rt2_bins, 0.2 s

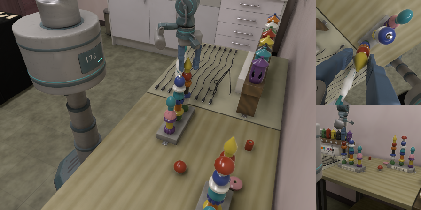R 533 110 248, 0 0 -100, -83 -56 0, 41. Base. Camera 829 -688 731, -36 69 -62, 89 46 0

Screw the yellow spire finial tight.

0 133 125 129 129 128 210 140 128 128 128
